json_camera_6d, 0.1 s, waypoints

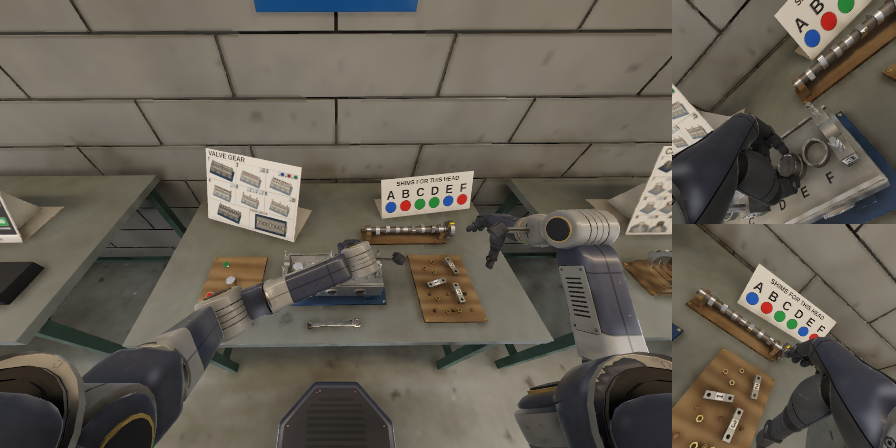R 390 57 606, 0 65 76, 0 -76 65, 96, tips 15 -12 123, 21 106 124, 4 106 125, -13 107 122, -28 104 102. L 58 130 718, -3 66 75, 1 75 -66, 19, tips 15 -23 124, 16 -68 125, 6 -45 63, -10 -43 56, -22 -42 51. Base. Head 0 49. Camera 742, 0 -66 -75
{"right": {"position": [0.390, 0.057, 0.606], "rotation": [-1.000, 0.000, 0.000, 0.000, -0.756, 0.655], "gripper": 0.096, "thumb": [0.015, -0.012, 0.123], "index": [0.021, 0.106, 0.124], "middle": [0.004, 0.106, 0.125], "ring": [-0.013, 0.107, 0.122], "little": [-0.028, 0.104, 0.102]}, "left": {"position": [0.058, 0.130, 0.718], "rotation": [0.999, 0.010, 0.034, 0.015, 0.749, -0.662], "gripper": 0.019, "thumb": [0.015, -0.023, 0.124], "index": [0.016, -0.068, 0.125], "middle": [0.006, -0.045, 0.063], "ring": [-0.010, -0.043, 0.056], "little": [-0.022, -0.042, 0.051]}, "base": [0.000, 0.000, 0.000], "head": [0.001, 0.851]}

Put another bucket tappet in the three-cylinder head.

{"right": {"position": [0.390, 0.057, 0.606], "rotation": [-1.000, 0.000, 0.001, 0.001, -0.753, 0.658], "gripper": 0.096, "thumb": [0.015, -0.012, 0.123], "index": [0.021, 0.106, 0.124], "middle": [0.004, 0.106, 0.125], "ring": [-0.013, 0.107, 0.122], "little": [-0.028, 0.104, 0.102]}, "left": {"position": [0.059, 0.130, 0.717], "rotation": [1.000, 0.006, 0.028, 0.014, 0.748, -0.663], "gripper": 0.024, "thumb": [0.015, -0.020, 0.124], "index": [0.016, -0.074, 0.125], "middle": [0.006, -0.044, 0.068], "ring": [-0.010, -0.041, 0.060], "little": [-0.022, -0.042, 0.054]}, "base": [0.000, 0.000, 0.000], "head": [-0.005, 0.851]}
